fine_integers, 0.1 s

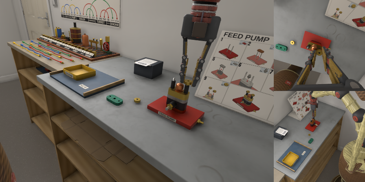R 699 21 1005, 0 0 -100, 67 -74 0, 22. Camera 312 -327 1194, 45 77 -45, 88 -48 6
69912,2120,100483,-29283,-11316,51,2202

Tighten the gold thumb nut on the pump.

69902,2080,100512,-31002,-5397,-12,3220
